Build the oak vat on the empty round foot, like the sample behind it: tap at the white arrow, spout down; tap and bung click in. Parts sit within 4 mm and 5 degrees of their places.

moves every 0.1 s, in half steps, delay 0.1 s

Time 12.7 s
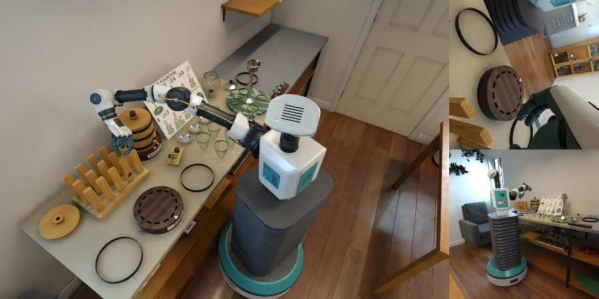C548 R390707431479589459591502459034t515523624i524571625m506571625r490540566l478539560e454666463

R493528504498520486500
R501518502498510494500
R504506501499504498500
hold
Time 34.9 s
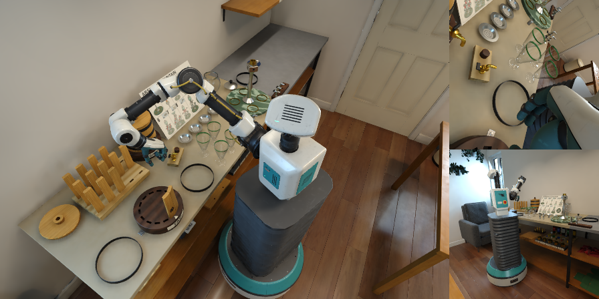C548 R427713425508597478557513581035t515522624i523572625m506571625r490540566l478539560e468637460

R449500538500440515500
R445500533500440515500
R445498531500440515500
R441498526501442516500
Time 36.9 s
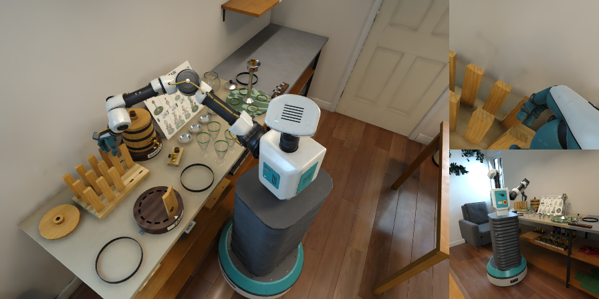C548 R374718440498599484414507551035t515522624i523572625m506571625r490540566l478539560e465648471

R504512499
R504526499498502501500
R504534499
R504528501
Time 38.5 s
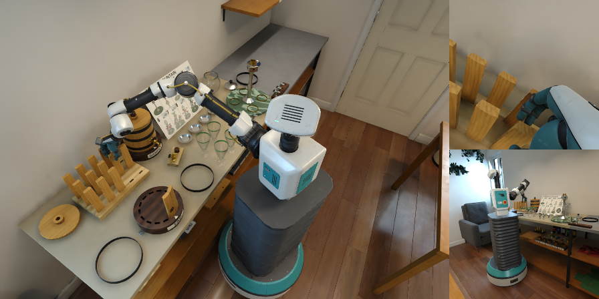C548 R374726439498599483415507552034t515522624i523571625m506571625r490540566l478539560e464650470

Rt501511500i498489499
Ri499494499
Rt500503499m499498499
Rt500505499i500496500m499497499
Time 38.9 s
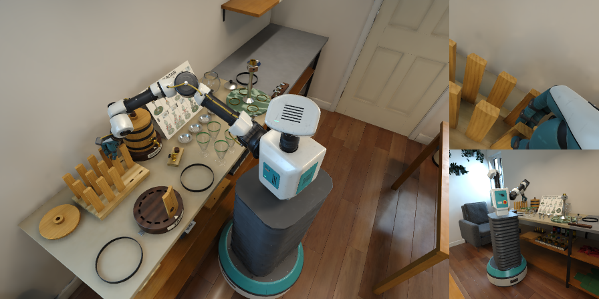C548 R374726439498599483415507552011t516533625i521560626m504559626r490540566l478539560e464650470

Rt499506498i500495499m499496499
Rt499508498i500494499m500495499
Rt499509497i500494497m501495498
Rt500511497i500493497m502495498
hold
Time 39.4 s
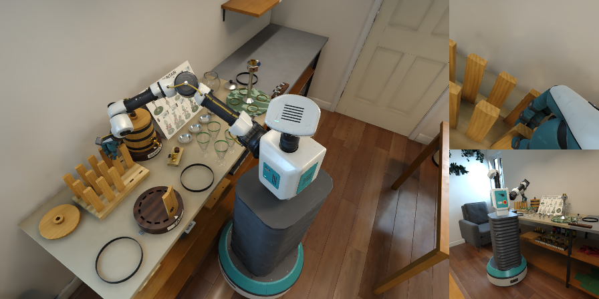C548 R374726439498599483415507552009t515533625i521558625m504558626r490540566l478539560e464650470

hold
R504476501
R504456501
R506436498501498502500
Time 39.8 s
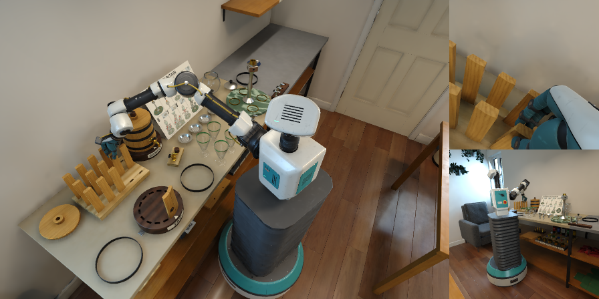C548 R374722439498599483415507552009t516533625i522558625m505558626r490540566l478539560e465649471

R515432493501492502500
R540436482500482500500
R570450468502474499500
R592470460502470499500
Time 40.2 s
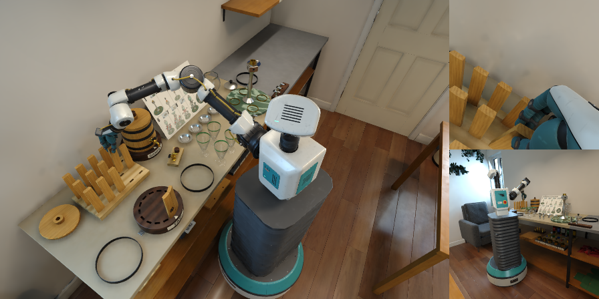C548 R381710436499599484410506542009t516533625i522558625m505558626r490540566l478539560e470644476

R601486455500470500500
R605496452500468500500
R601498453500468500500
R601498455499468498500
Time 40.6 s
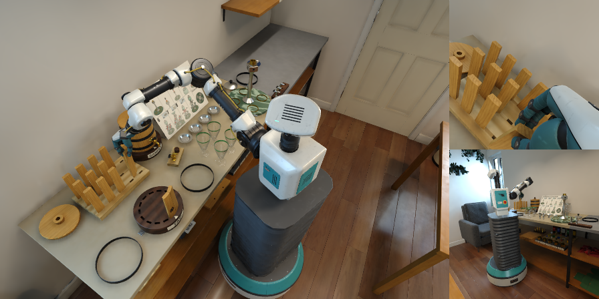C548 R402709427502599484402506522009t516533625i522558625m505558626r490540566l478539560e478646488

R601498455499468498500
R603498454500468500500
R601498453500470500500
R601496453502470499500
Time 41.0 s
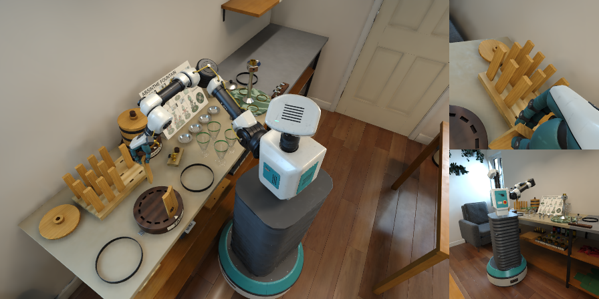C548 R420709419505599485400505502009t516533625i522558625m505558626r490540566l478539560e481651494

R603496452501468498500
R603496452499468498500
R601496453499470498500
R593496455500472500500
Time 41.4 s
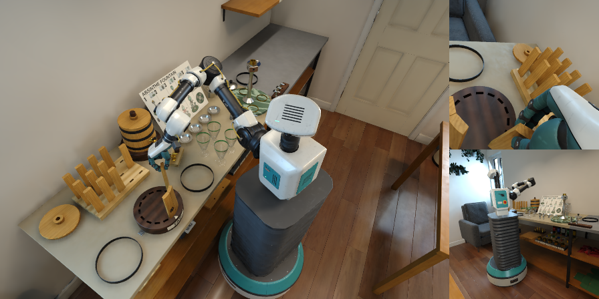C548 R443710409509599487403506478009t516533625i522558625m505558626r490540566l478539560e486646495

R581496457500474500500
R545496461499482498500
R509496468
R492498480
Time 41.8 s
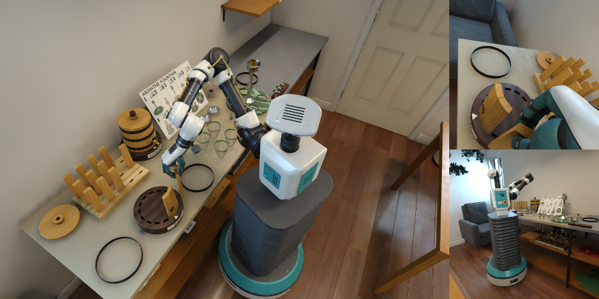C548 R453709402511599489406507465009t516533625i522558625m505558626r490540566l478539560e491633487

R495498491498500501500
hold
hold
R498500499501500502500
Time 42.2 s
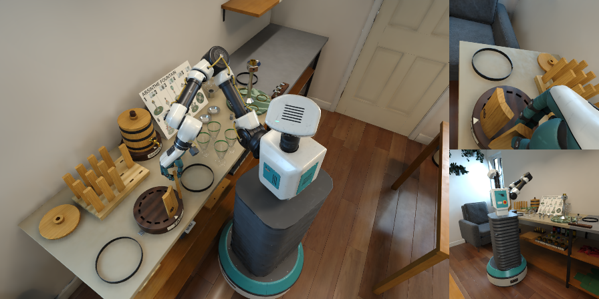C548 R452710401511599489406506465009t516533625i522558625m505558626r490540566l478539560e491632486

R490508495503500503500
R486512489503500503500
R486512488501500504500
R489510491
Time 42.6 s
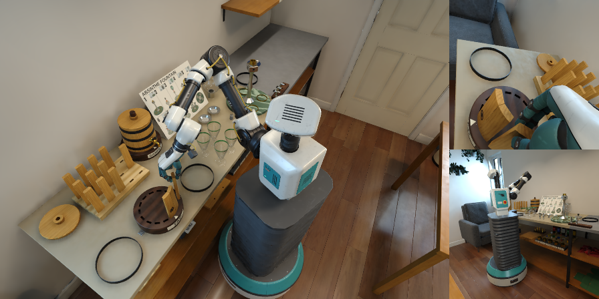C548 R449712399509599490406505465009t516533625i522558625m505558626r490540566l478539560e490629481

R494510493
R499510496
R501510498
R504510499
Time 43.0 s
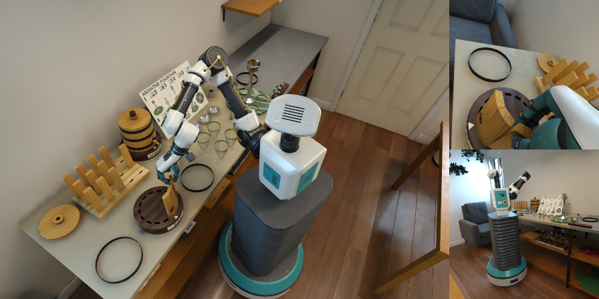C548 R448715399509599490406505465009t516533625i522558625m505558626r490540566l478539560e489628479

R504508501
hold
R502498499
hold
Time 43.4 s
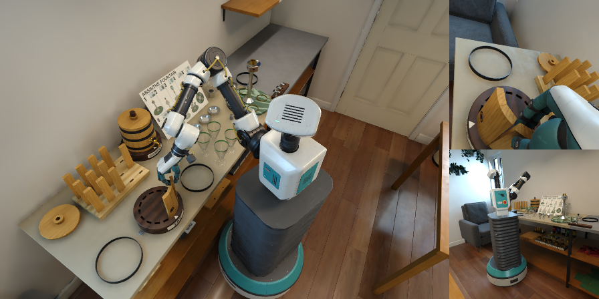C548 R448717399509599490406505465009t516533625i522558625m505558626r490540566l478539560e488629479

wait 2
R501504498502500499500
R499510496503500497500
R496514495503500495500
R494512495503500495500
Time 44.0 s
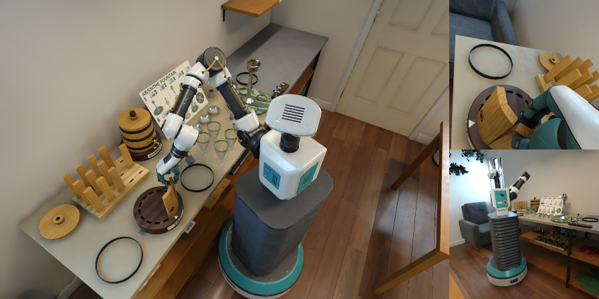C548 R448718399510599491406506465009t516533625i522558625m505558626r490540566l478539560e487628477

hold
R501498498
hold
hold
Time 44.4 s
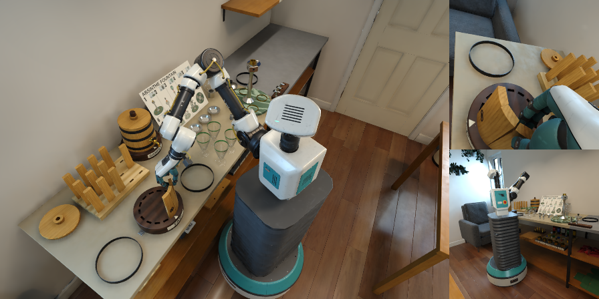C548 R447720398512599492407508465009t516533625i522558625m505558626r490540566l478539560e486628475

hold
hold
R502498499
hold
hold
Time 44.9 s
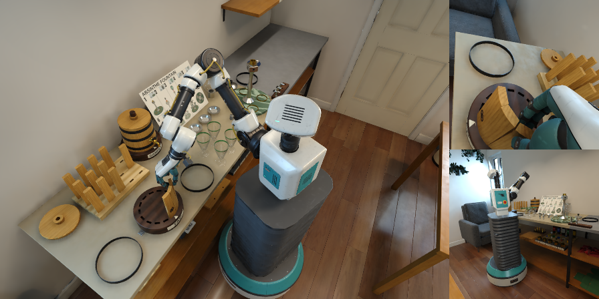C548 R447720398512599492407508465009t516533625i522558625m505558626r490540566l478539560e486628475

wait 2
Rt499502499i499500500m499500499
R503494497t500501500i499500500m499500500
R504478499t500499500i500501500m500501500
R499460502500502500500t500497500i500503500m501503500
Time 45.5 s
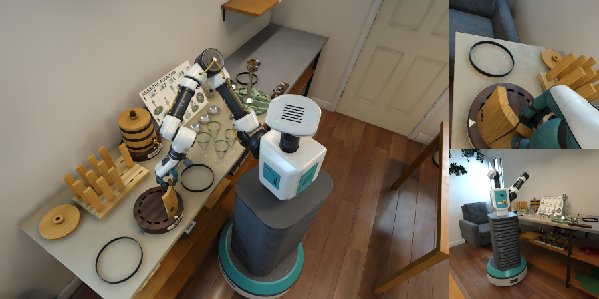C548 R447720398512599492407508465012t515532625i521559626m504559626r490540566l478539560e486628475

R482450516504508499500t500495500i500505500m500505500
R462454532508516500500t500489500i501511500m501512500
R440472550512524498500t500492500m501510500
R427492562514528498500i502506500
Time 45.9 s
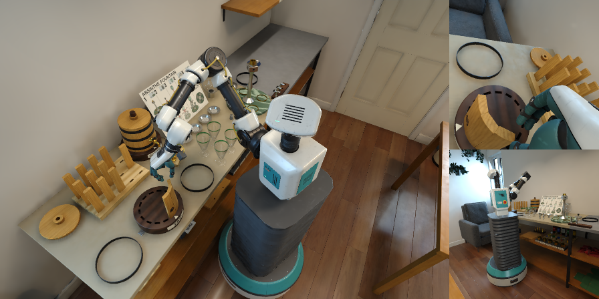C548 R439711404512599495404510475031t515523625i522569625m505570626r490540566l478539560e487631481

R420502568516530499500t500499499
R420502568517532501500i501501500
R422502565517532501500
R420502568517532501500
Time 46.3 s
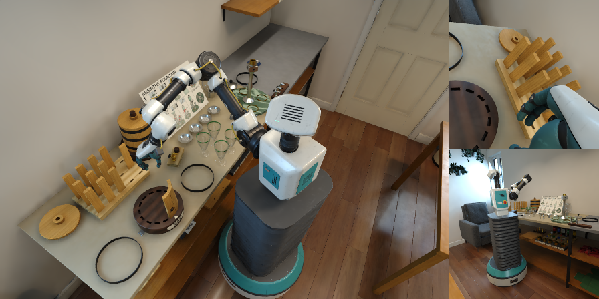C548 R423712418513599503401513498034t515522624i523571625m506572626r490540566l478539560e482636482

R418502569517532501500
R418502569516532499500
R418502569518532499500
R418502569519530501500
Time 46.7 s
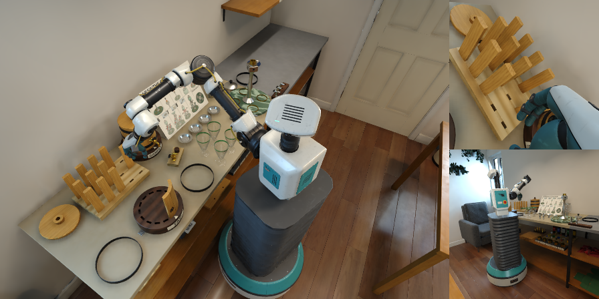C548 R405713433516598511403513522034t515522624i523571625m506572626r490540566l478539560e476638477

R420502568517530501500
R420502568517530501500
R427504562515528502500
R436506553513524502500
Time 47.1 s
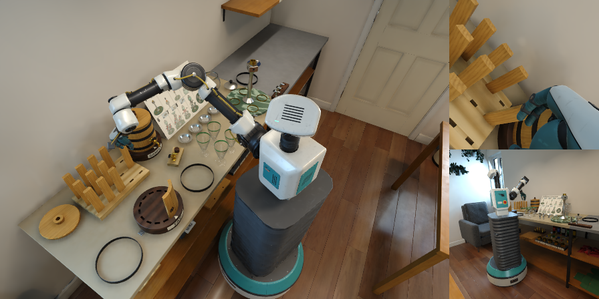C548 R390714445519597518409510541034t515522624i523571625m506572626r490540566l478539560e470640470

R455516539509518502500
R473520523506512500500
R490514509
hold
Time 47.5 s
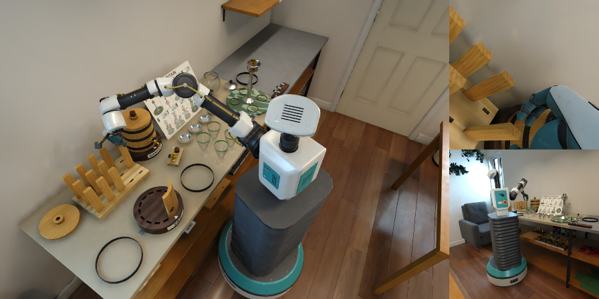C548 R381718452521595521415508552034t515522624i523571625m506572626r490540566l478539560e463646462

R504496501
hold
hold
hold
R503514497
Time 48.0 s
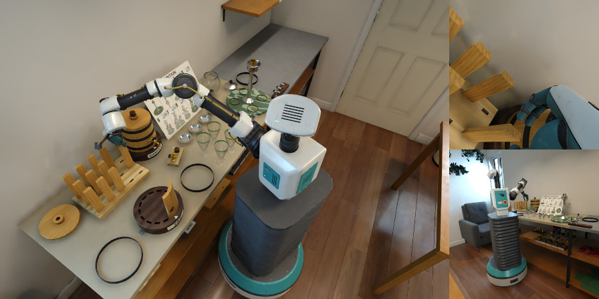C548 R382718453521595521415507552034t515522624i523571625m506572626r490540566l478539560e463646462

R503528497502500501500
R504536499
R504528499
R504516499
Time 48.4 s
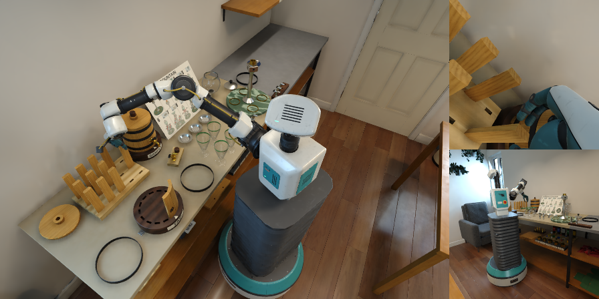C548 R381724452521595522415506552034t515522624i523571625m506572626r490540566l478539560e461648461

hold
R504496499
hold
Rt501507501i498493500m498493500
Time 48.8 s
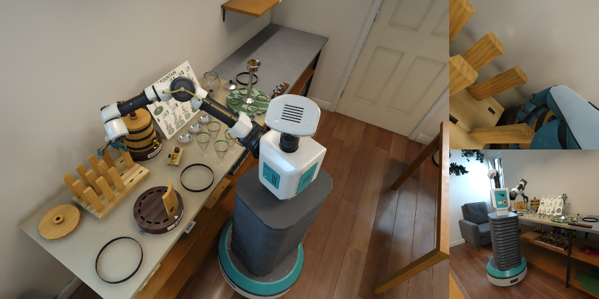C548 R382726452521595522415506552034t515522624i523571625m506572626r490540566l478539560e461648461

Rt501513500i498489500m498486499
Rt501512500i498488500
Ri499493500
Rm500498500
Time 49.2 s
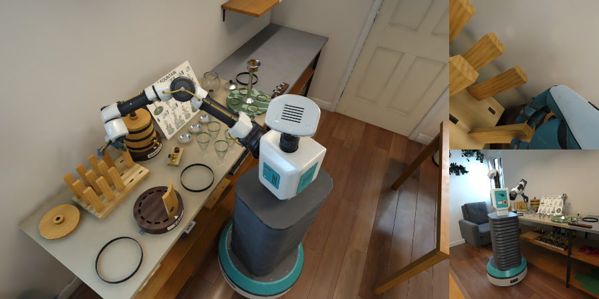C548 R382726452521595522415506552012t516533625i521560626m504560625r490540566l478539560e461648461

Rt500504499i500497499m501498500
Rt500506499i500496498m501497500
Rt500508499i500495498m501496500
Rt499509498i500494498
Rt499511497i499494498m500496498
Rt499512496i499493498m499496497
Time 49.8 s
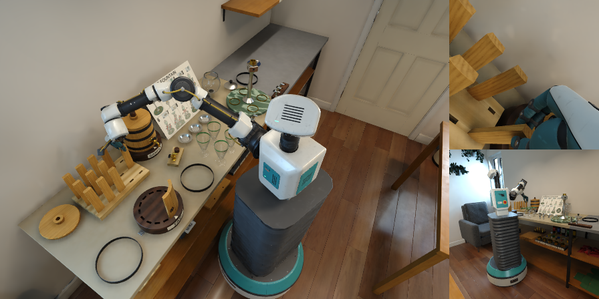C548 R382726452521595522415506552010t516534625i521559625m505558627r490540566l478539560e461648461

hold
hold
R504478501
R504458501500498500500
